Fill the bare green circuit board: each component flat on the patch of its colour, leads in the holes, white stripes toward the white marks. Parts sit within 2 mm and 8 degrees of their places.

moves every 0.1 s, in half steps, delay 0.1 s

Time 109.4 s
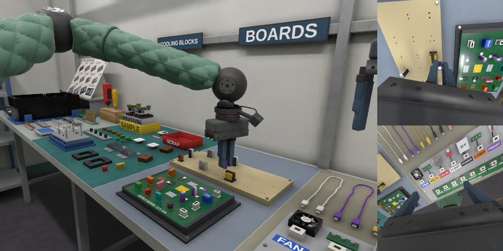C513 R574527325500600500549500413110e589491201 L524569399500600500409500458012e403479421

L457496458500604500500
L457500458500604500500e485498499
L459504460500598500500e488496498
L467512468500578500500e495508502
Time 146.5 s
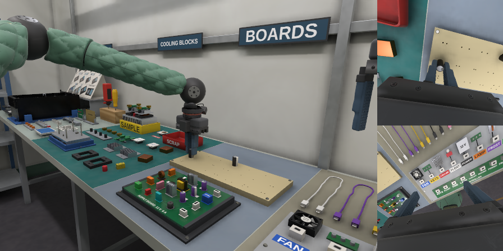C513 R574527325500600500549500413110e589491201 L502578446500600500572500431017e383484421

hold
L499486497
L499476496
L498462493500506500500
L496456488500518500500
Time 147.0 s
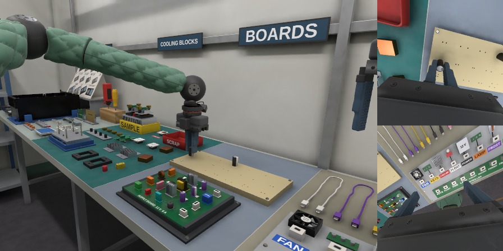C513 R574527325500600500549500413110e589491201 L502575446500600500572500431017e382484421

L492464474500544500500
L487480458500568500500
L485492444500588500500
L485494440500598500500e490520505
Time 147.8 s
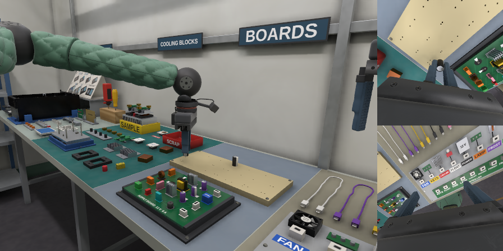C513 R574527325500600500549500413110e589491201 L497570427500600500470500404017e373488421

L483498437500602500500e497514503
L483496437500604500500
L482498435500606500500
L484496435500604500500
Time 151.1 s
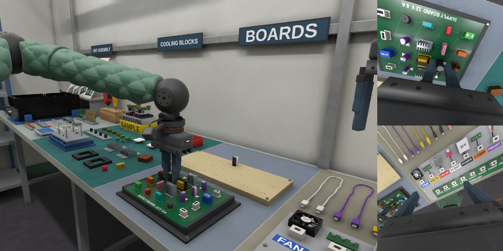C513 R574527325500600500549500413110e589491201 L489576392500600500428500569025e368495422

L499482497
L504470501e510496501
L511456506
L531458521
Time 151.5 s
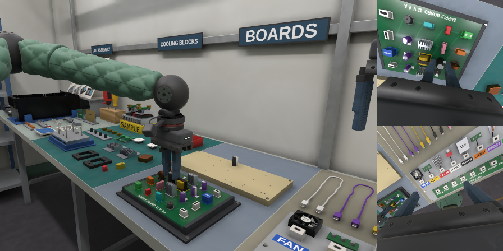C513 R574527325500600500549500413110e589491201 L489573393500600500428500569025e368495421

L558472541
L584488558500500500504
L599494570e607460503
L604494573e609468501
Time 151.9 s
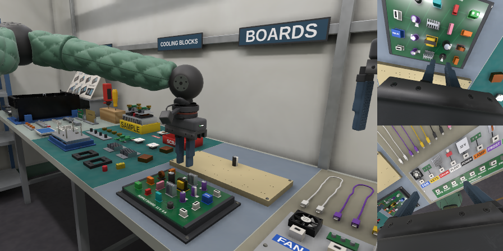C513 R574527325500600500549500413110e589491201 L500568401500600499428500569025e378487421

L603496575503500499500e614476499
L603496575
L603498575
L590502565e615474484
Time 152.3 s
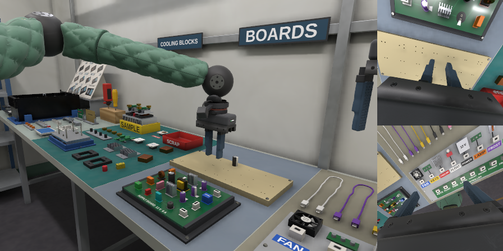C513 R574527325500600500549500413110e589491201 L522568417499600500428500569029e399481421

L574508550e601478484
L548510533e573494489
L520512515
L503508503
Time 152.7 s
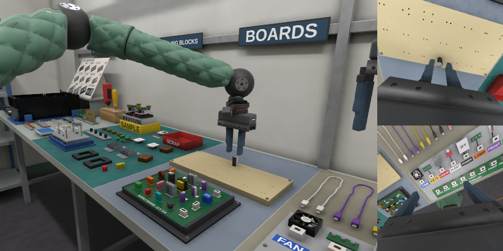C513 R574527325500600500549500413110e589491201 L537570428499600500428500569029e416477419

hold
L497500497
L499498497
hold
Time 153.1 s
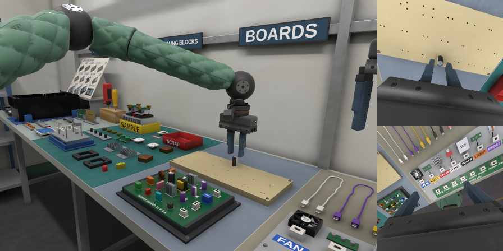C513 R574527325500600500549500413110e589491201 L538572429500600500428500569029e416477419

hold
hold
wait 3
L497496497
hold
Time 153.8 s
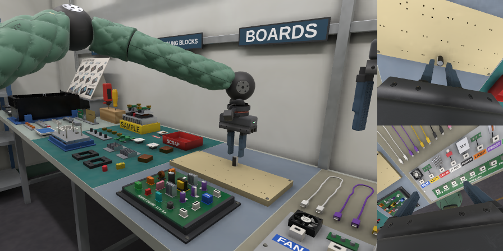C513 R574527325500600500549500413110e589491201 L538572429500600500428500569029e416478419

hold
hold
L501502498
L501510498
L499518497
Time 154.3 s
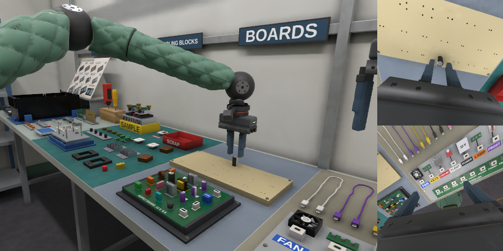C513 R574527325500600500549500413110e589491201 L538572429500600500428500569029e416478419

L499520497
L498514499
L499508497
hold
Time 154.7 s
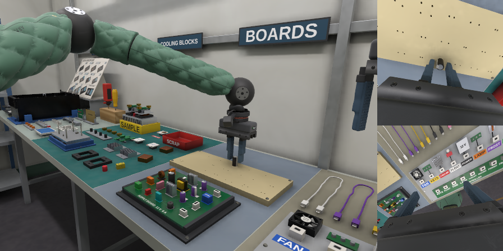C513 R574527325500600500549500413110e589491201 L538577429500600500428500569029e417479419

L499498497
L499496497500500500471
hold
hold
hold
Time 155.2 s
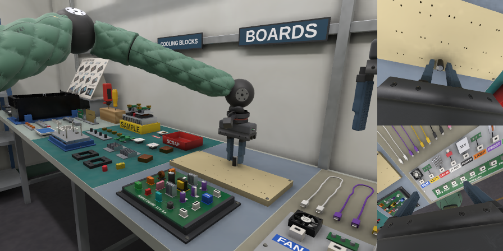C513 R574527325500600500549500413110e589491201 L538577429500600500428500569029e417479419

hold
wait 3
L499488497
L499478497
L497468497500498500500
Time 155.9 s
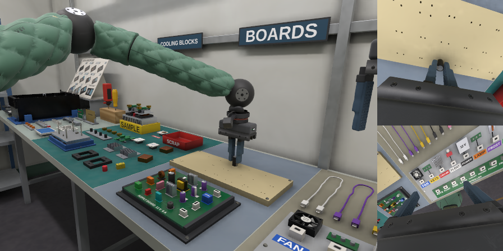C513 R574527325500600500549500413110e589491201 L538577429500600500428500569017e417479419

L490464492500490500500
L470472477500468500500
L446488460500444500500
L425494447500422500500
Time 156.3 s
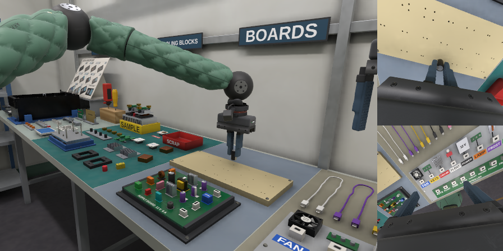C513 R574527325500600500549500413110e589491201 L536572428500600500424500565017e414477419

L411496438500408500500
L408494435499404502500
L406496434499402502500
L406498434499398502500
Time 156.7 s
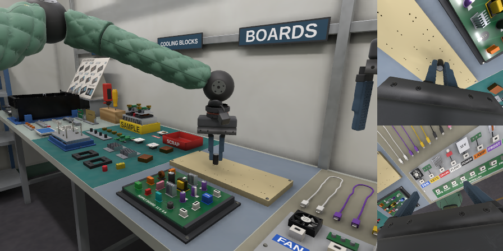C513 R574527325500600500549500413110e589491201 L518571415501600500400501505017e398472418

L407500432499400502500
L420502443499416502500
L437504455499434502500
L464504475499462502500e487508502
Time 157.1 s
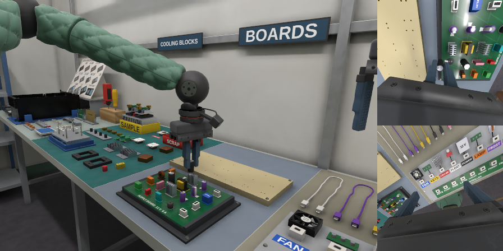C513 R574527325500600500549500413110e589491201 L500572402501600500419501441017e382470416

L485504489500484500500e501508504
L497502497500496500500
hold
hold
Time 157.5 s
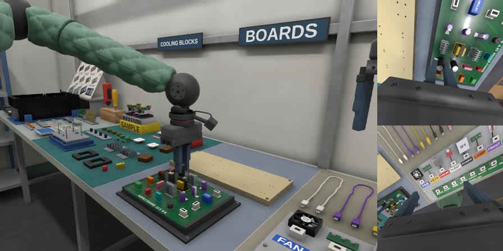C513 R574527325500600500549500413110e589491201 L496573399500600500431500428017e378472416

hold
L499500497
L499504497
L499506497
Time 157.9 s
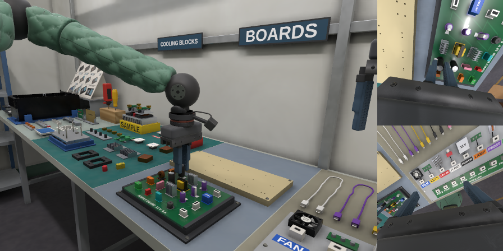C513 R574527325500600500549500413110e589491201 L495574399500600500431500427017e378472416

L499506497
L499506497
L499504497
hold
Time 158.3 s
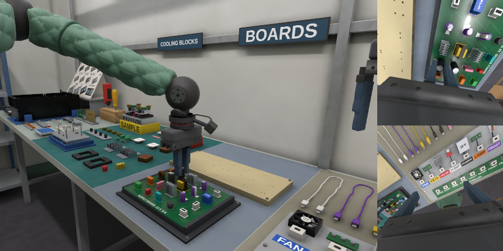C513 R574527325500600500549500413110e589491201 L495576399500600500431500428017e379472416

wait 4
L501498498
hold
hold
hold
L499498497500500500510
L499498497500500500508
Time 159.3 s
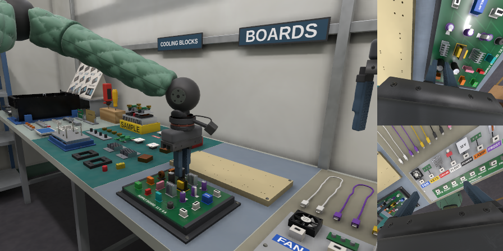C513 R574527325500600500549500413110e589491201 L496576399500600500431500428017e380472416

hold
hold
L499494497
L499488497
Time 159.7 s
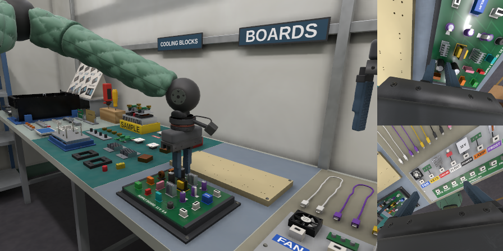C513 R574527325500600500549500413110e589491201 L496576399500600500431500428025e380472416

L499476497
L499460497
L499448497
L496442499
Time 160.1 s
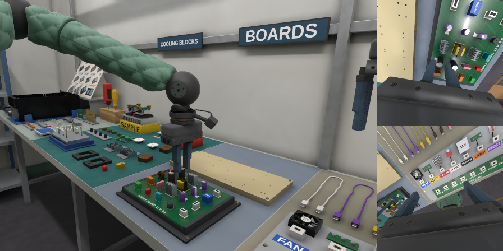C513 R574527325500600500549500413110e589491201 L496571399500600500431500428025e378471416

L490442503500500500535
L477440513
L457442528
L435442541
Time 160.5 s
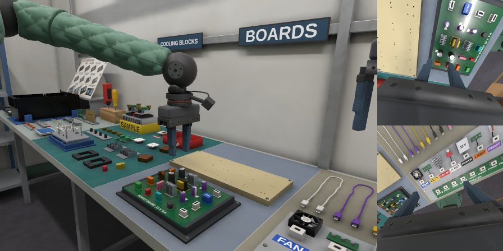C513 R574527325500600500549500413110e589491201 L493559401500600500431500428050e372470414

L419442551
L414446555
L416450554e423592501
L422454549e435602503
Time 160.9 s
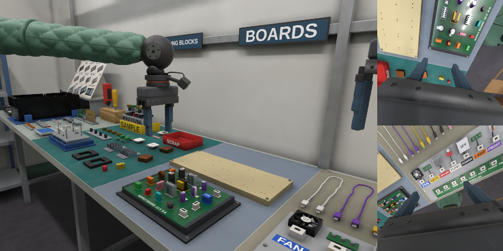C513 R573527325500600500549500413110e589491201 L477549412501600499431500428060e352484413

L428458545
L433460543
L436462539
Re501506511 L439466536e503634510
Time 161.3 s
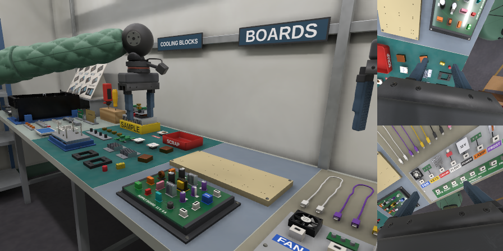C513 R574527325500600500549500413110e589491201 L462540422501600499431500428060e340511414

L442470535e508602503
L453478526e493542496
L470482515e491494495
L480488508e487478495
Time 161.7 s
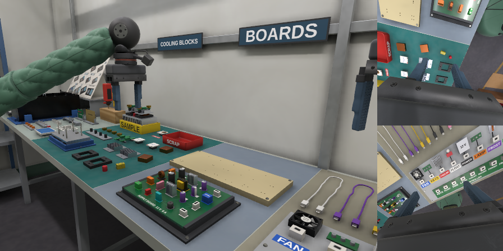C513 R574527325500600500549500413110e590491201 L452535428501600499431500428060e340536415

L482488509e485476495
L483492507e487480495
L482488509e485480495
L482490509e487482495
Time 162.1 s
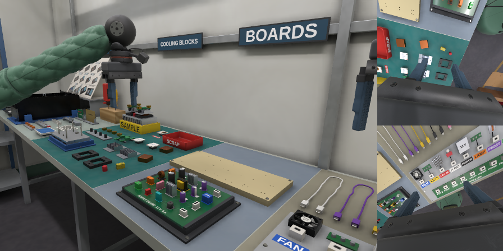C513 R574527325500600500549500413110e589491201 L449534430500600500431500428060e337534413

L482490509e487482495
L483488507e489484496
L483488507e491486497
L483490507e491488497
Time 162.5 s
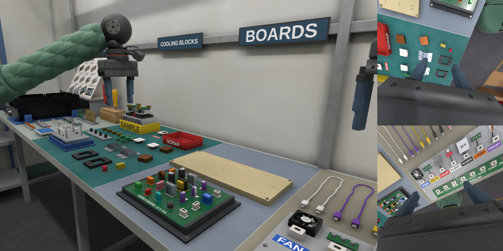C513 R574527325500600500549500413110e589491201 L445532433500600500431500428060e334532412

L482490509e491486497
L482490511e491484497
L480490510e491486497
L480490510e491488497
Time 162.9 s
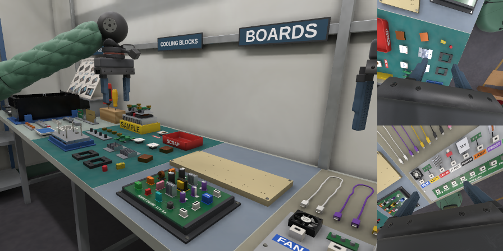C513 R574527325500600500549500413110e589491201 L442531435500600500431500428060e331531410

L480488510e492488497
L480488510e492488497
L482490509e492490497
L485492506e496492499
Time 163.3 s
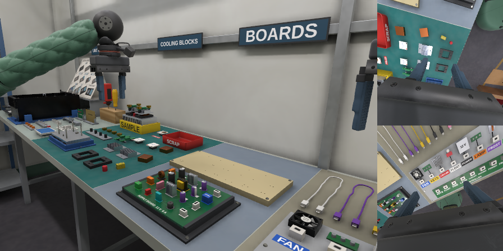C513 R574527325500600500549500413110e589491201 L438529438500600500431500428060e328529409

L490494503
hold
L498496499
hold
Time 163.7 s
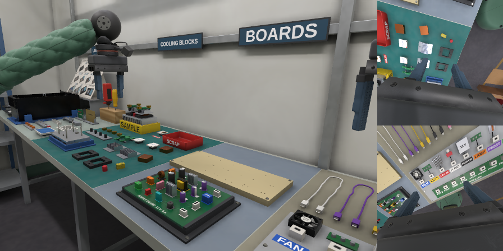C513 R574527325500600500549500413110e590491201 L436529439500600500431500428060e327528408

hold
hold
hold
hold
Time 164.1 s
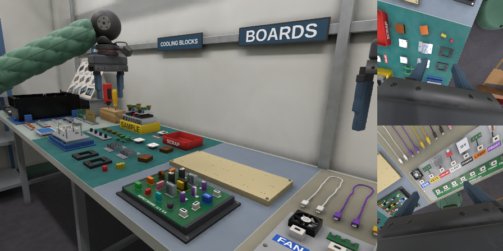C513 R574527325500600500549500413110e589491201 L436529439500600500431500428060e327528408

hold
hold
hold
hold
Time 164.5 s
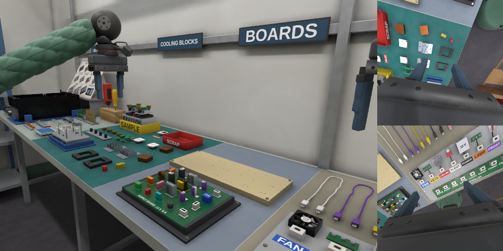C513 R574527325500600500549500413110e589491201 L436529439500600500431500428060e327528408

done
